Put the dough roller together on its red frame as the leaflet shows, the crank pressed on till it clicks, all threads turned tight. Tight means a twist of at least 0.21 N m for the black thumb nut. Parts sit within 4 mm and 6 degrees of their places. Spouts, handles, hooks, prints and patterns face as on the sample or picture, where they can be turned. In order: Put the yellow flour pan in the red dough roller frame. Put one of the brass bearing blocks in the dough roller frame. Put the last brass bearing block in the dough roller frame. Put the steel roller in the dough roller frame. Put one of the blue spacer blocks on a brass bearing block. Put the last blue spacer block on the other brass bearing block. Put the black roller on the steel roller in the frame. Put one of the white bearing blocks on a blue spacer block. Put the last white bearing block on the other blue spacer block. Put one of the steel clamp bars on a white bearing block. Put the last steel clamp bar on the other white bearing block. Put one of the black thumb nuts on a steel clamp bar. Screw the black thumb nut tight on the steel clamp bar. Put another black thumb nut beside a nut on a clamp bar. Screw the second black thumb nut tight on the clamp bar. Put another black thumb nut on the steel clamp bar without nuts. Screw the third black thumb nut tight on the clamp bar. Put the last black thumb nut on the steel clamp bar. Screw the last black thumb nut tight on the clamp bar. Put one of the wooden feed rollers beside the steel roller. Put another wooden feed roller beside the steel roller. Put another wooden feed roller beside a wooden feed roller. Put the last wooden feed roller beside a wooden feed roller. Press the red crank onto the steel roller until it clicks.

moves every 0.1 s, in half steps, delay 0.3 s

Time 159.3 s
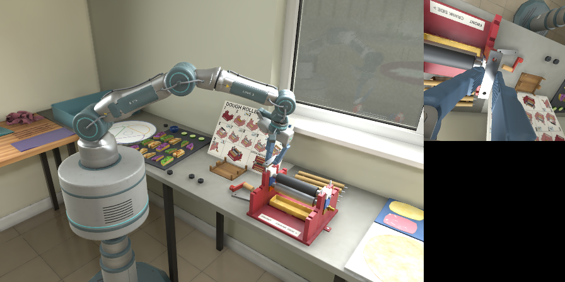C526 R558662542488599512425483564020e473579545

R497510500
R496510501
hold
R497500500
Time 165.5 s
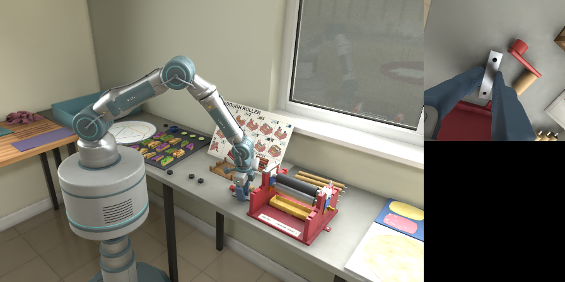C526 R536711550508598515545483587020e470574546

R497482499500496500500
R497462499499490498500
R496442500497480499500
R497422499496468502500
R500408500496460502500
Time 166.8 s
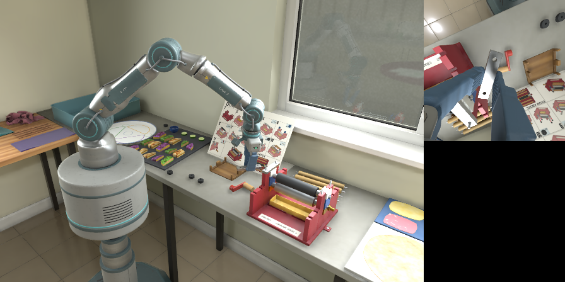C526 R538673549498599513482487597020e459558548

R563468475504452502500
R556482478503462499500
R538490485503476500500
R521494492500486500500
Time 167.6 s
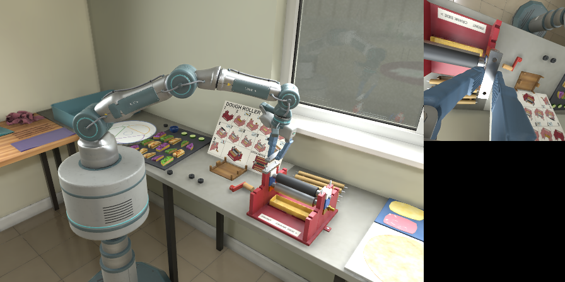C526 R560656541487599511426483565020e473581544

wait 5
R494496500
hold
hold
hold
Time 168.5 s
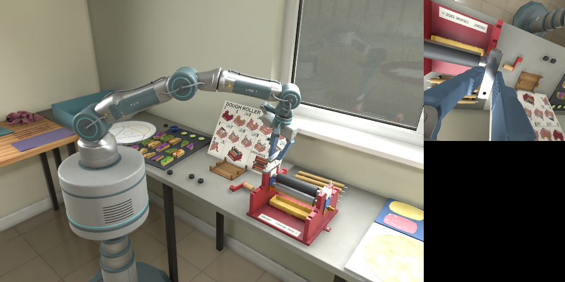C526 R560656541487599511425483564020e474583544

B497499500
B487496500
B473493500
B461489500
B451486500
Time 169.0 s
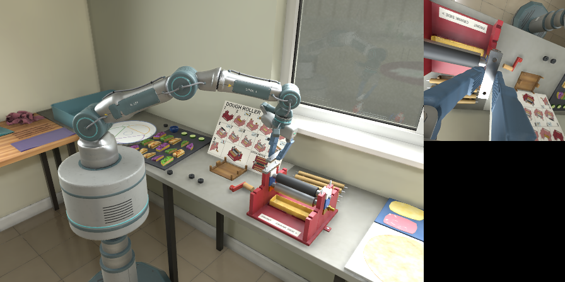C526 R560656540487599511425483564020e475583544

B445485500
B443484500
B445484500
B450486500
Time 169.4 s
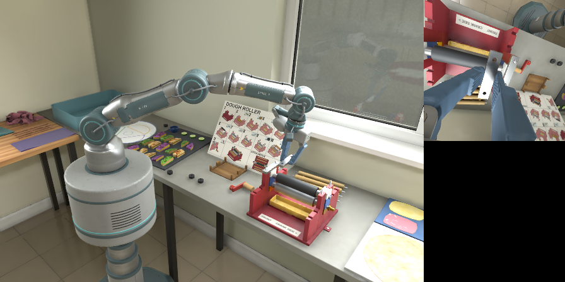C526 R572656529487599511425483564020e487583533

B458489500
B470492500
B484495500
hold
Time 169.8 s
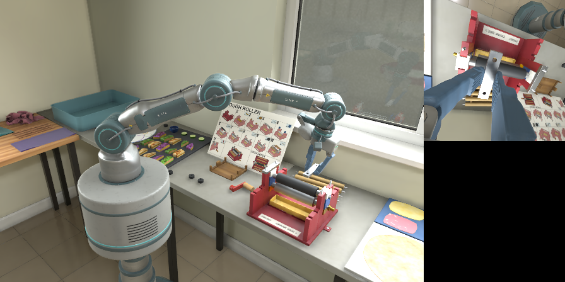C526 R591656513486598511425483564020e505583516

hold
hold
hold
hold
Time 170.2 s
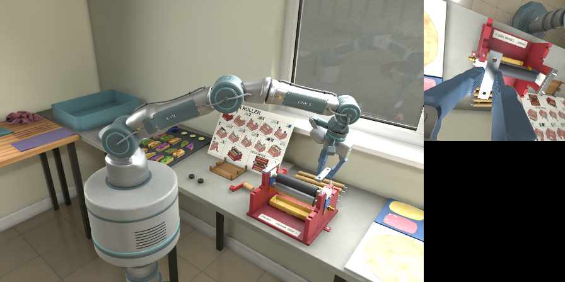C526 R598656507486598511425482564020e511582511

hold
hold
R501496499
R506498494
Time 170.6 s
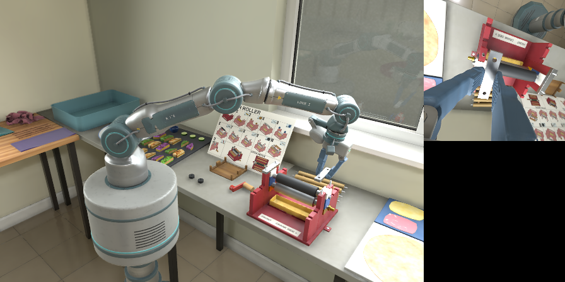C526 R597656507487598511425483564020e511583511

R509504495
R509510495
R509514495
R507514496
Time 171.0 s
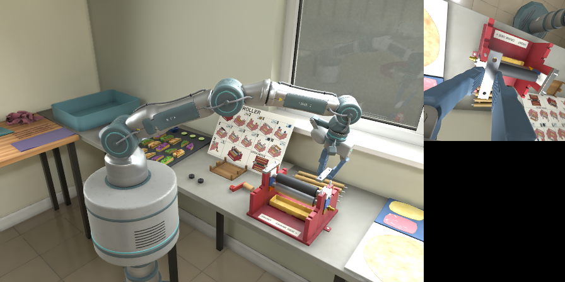C526 R599657506487598511425483564020e512585510

R501510499
R497504500
R496500501
R496500501
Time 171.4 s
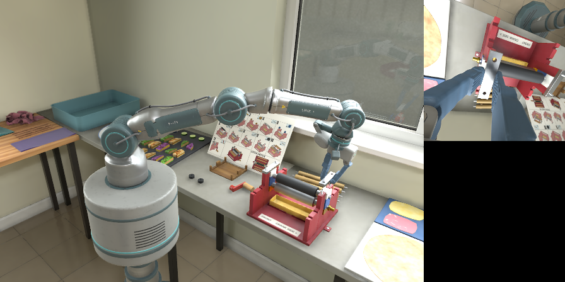C526 R601660505487598511425483564020e515592510

hold
hold
hold
R494502500
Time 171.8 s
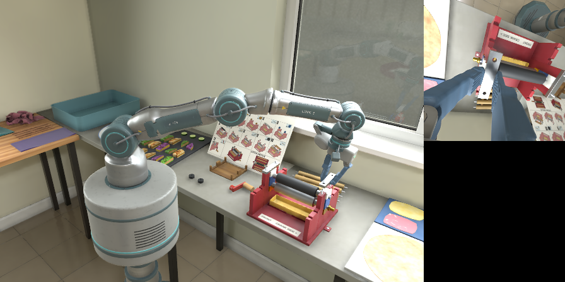C526 R601661505487599511425483564020e515593510

R493506501
R493510501
R496510501501498499500
R496512501
R496510501500500500500
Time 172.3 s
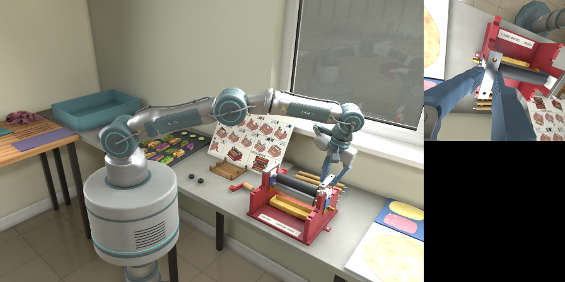C526 R601663505487598511425483564020e515593509

R496504501
hold
hold
hold
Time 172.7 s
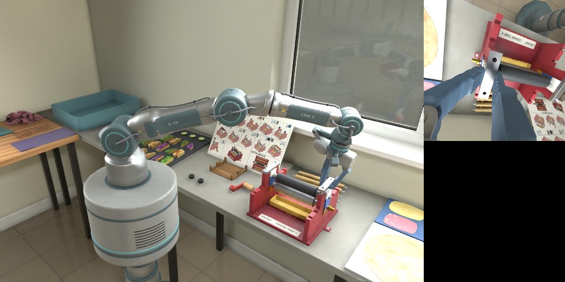C526 R601666505487598511425483564020e515593509

R494500500
R494506500
R496510501501500501500
R497512500
R497510500
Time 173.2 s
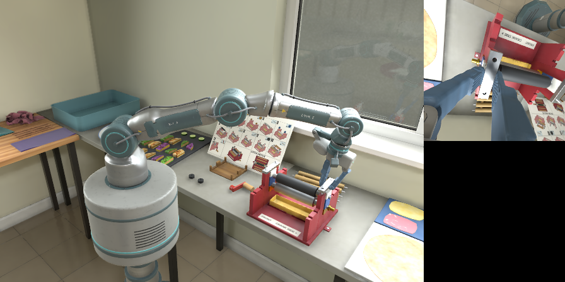C526 R601667505487598511425482564020e515593509

R496504501500500500510
R494500503500500500508
R494498503
hold
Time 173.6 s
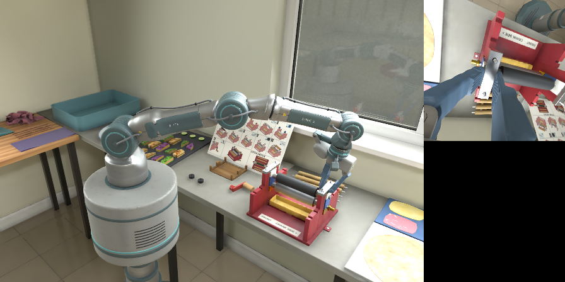C526 R601669505486598512425481563020e516596509

hold
hold
hold
hold
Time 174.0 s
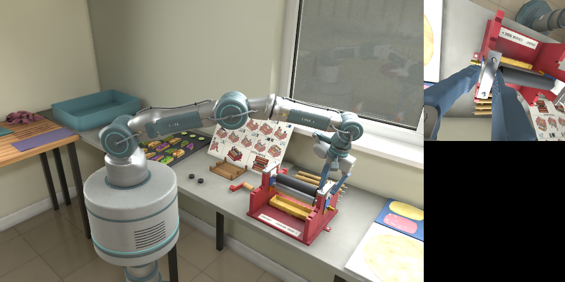C526 R601670505486598512425481563029e516596509

R494492500
R493484501500496497500
R484474504500488497500
R477464508500480497500
R465460515500472494500
R452460517502464493509
R446464520501462494500
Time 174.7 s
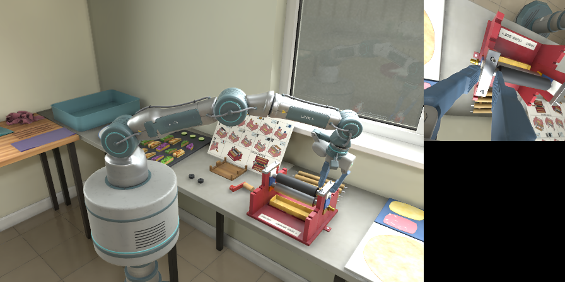C526 R600667505486598512422482560029e515592510

R450472518500466496500
R464482513500478496500
R480490508499488498500
R489494504500492500500
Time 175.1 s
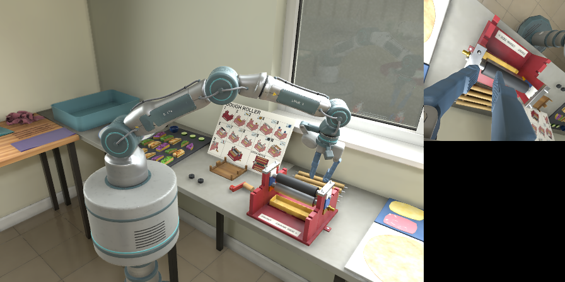C526 R591659509488599509409485539037e507574512

R492496503
hold
R494496502
hold
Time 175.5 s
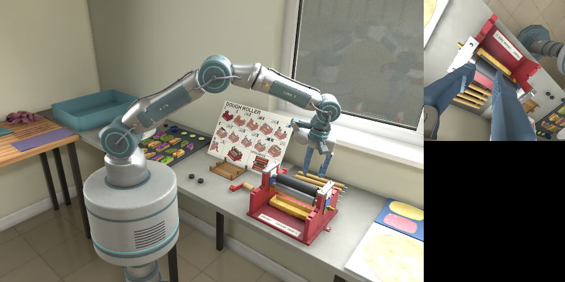C526 R587657511489599507405487528038e502567514

hold
hold
B506502500
B516505500
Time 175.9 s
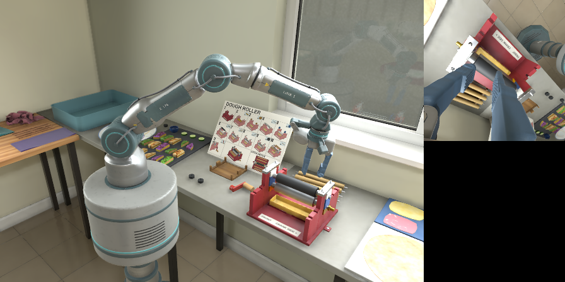C526 R586657511489599508405487527038e502566514

B527509500
B537513500
B546516499
B554518499
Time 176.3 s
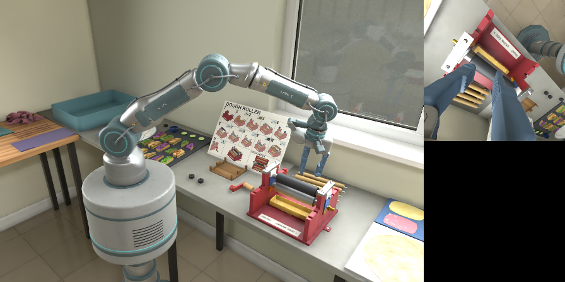C526 R583657514488599508405487527038e499566516

B558520500
B561521500
B561521500
B559520500
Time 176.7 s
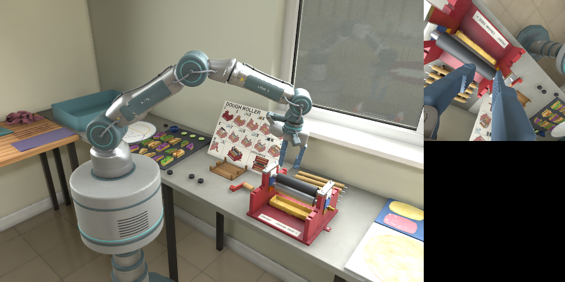C526 R565657528489599508405487527038e483566529

B555519500
B549517499
B541514499
B531510500
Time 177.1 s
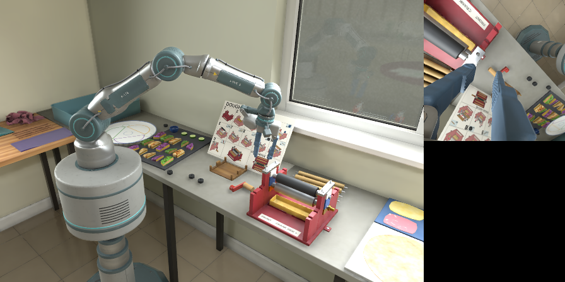C526 R543657545489599507405487527038e462566546

B521507500
B510503500
hold
hold
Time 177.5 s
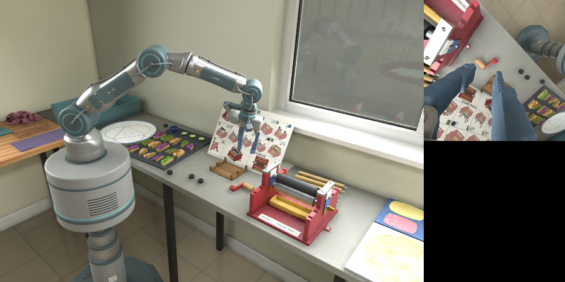C526 R530657556489599507405487528038e447566558

hold
hold
hold
hold
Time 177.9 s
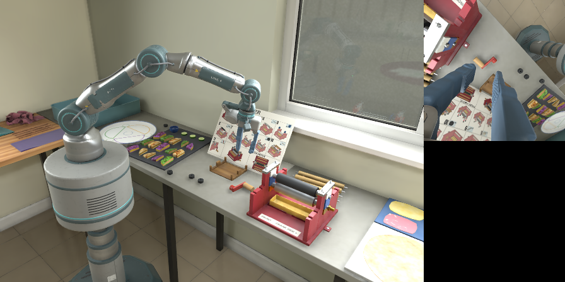C526 R529657557489599508405487528038e445567560

hold
R489504504499494498500
R475514508499484498500
R459528517501472496500
R446542523501460496500
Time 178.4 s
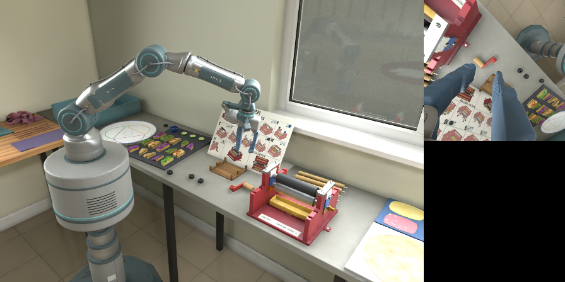C526 R529657557489599508405487528038e445566560

R432554528499448494500
R423562531499442494500
R418564532500438494500
R420564531498438496500
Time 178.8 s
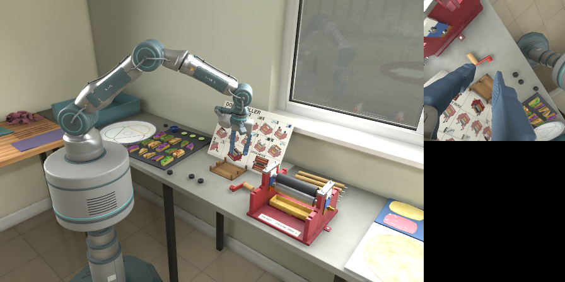C526 R521664560490599506401489508038e441561562

R422566532499438498500
R423568533499438497500
R428568530497440496500
R434568525497444498500
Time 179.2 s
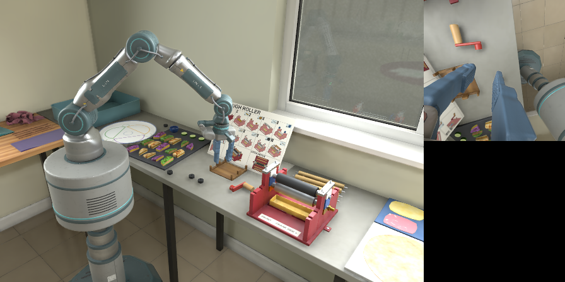C526 R505678567493600501407494463038e435554567

R450562518497456500500
R466550513499468501500
R482532507500484500500
R491516501500494500500
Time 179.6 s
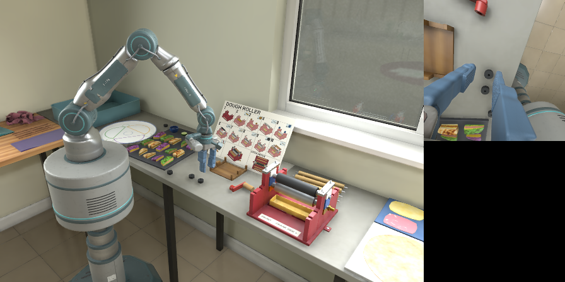C526 R490694573496600496433494426038e435554572

R497506499
R497502499
hold
hold
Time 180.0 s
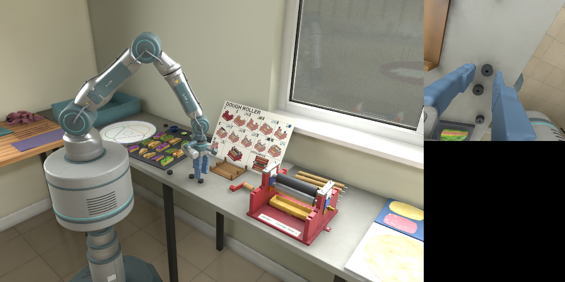C526 R485703575496600494445493417038e438557574

hold
hold
R498498501
hold
R500498500
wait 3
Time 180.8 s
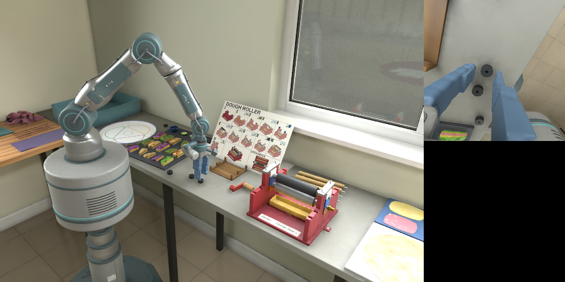C526 R485703575496600494445493417038e438557574

R498502501
R498508501
R498516501
R498520501
R500522500
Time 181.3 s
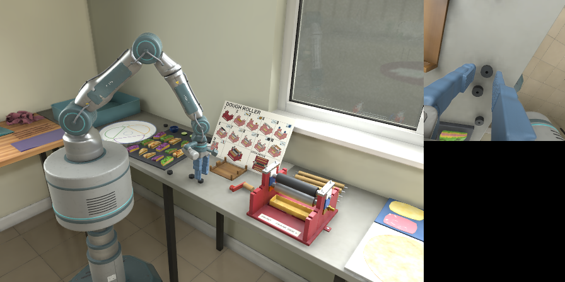C526 R485704575496600494445493417038e438558574

R498522501
R497516499
R497508499499500498477
R498502501
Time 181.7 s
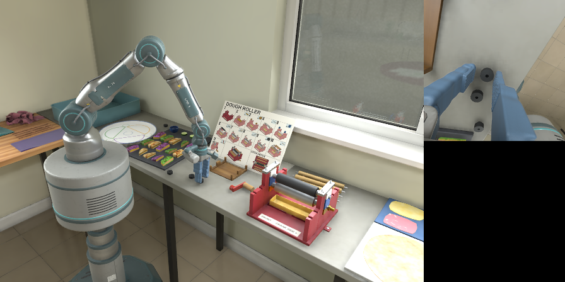C526 R486708575496600494445493417038e441561574

R499498503
R499498503
hold
hold
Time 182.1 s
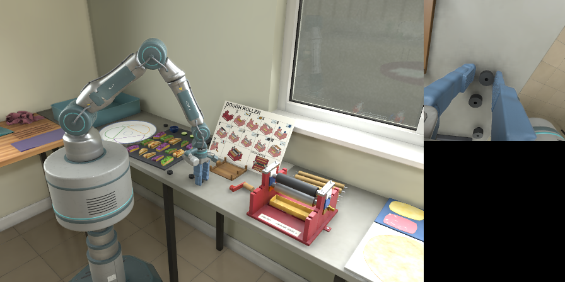C526 R486711575496600494445493417038e443563574

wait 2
R500490500
R503480498
R515464490502498499500
R527450479
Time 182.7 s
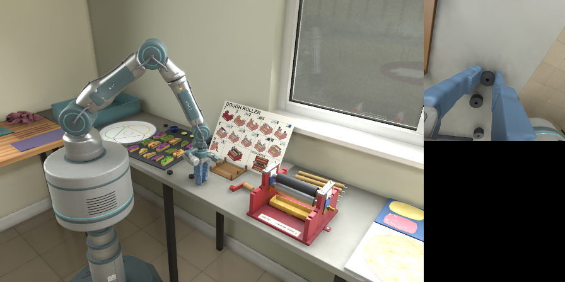C526 R486711575496600494445493417025e443563575

R545438467502498499500
R559434458500496500500
R570434454500496500500
R573436451502496499500
